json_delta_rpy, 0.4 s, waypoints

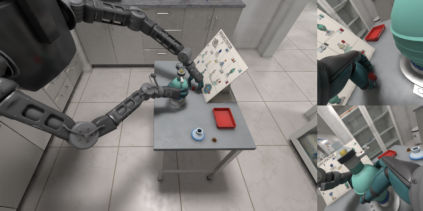R 580 211 117, 31 86 -40, 94 -33 0, 86, tips 15 -5 125, 22 98 127, 4 94 126, -13 93 123. L 673 319 26, 0 0 -100, -92 40 0, 38, tips 15 -20 125, 24 -73 125, 6 -73 126, -10 -40 66. Base. Camera 587 -448 748, -12 61 -78, 98 20 0

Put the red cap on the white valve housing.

{"right": {"position": {"x": -0.2, "y": 0.7, "z": -0.6}, "grip": 0.74, "thumb": {"thumb_x": -1.0, "thumb_y": 22.3, "thumb_z": 1.9}, "index": {"index_x": -1.0, "index_y": -5.0, "index_z": 1.0}, "middle": {"middle_x": -0.5, "middle_y": -9.6, "middle_z": -1.0}, "ring": {"ring_x": 0.1, "ring_y": -3.6, "ring_z": 0.3}}, "left": {"position": {"x": 1.0, "y": 0.1, "z": -2.8}, "grip": 0.37, "thumb": {"thumb_x": 0.1, "thumb_y": -3.0, "thumb_z": 0.0}, "index": {"index_x": 0.0, "index_y": 2.5, "index_z": 0.0}, "middle": {"middle_x": 0.0, "middle_y": 2.9, "middle_z": 0.0}, "ring": {"ring_x": 0.0, "ring_y": 0.0, "ring_z": 0.1}}, "base": {"forward": 0.0, "left": 0.2, "turn_left": 0.0}}
